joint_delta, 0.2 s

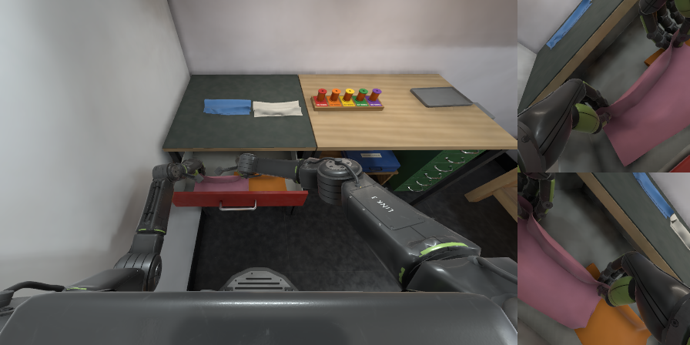R joints 63 -3 -103 51 -142 45 -113, 561 75 730, -3 -1 -100, 97 25 -3, 0, tips 15 42 122, 21 57 124, 4 58 124, -12 53 122, -28 55 109. L joints 16 13 0 77 26 -54 -21, 555 262 730, 8 -3 -100, -97 24 -9, 0, tips 15 -43 122, 22 -56 125, 4 -56 124, -12 -52 122, -28 -54 109. Torso joints 448. Base. Head 0 54. Camera 96 2 1407, 58 0 -81, 0 -100 0

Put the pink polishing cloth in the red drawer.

R485489522462496487470500t501507497i500495498m500499500r500500500 L517498496472496506496500t501492497i499506498m500501499r500500500l500500500 B500500500
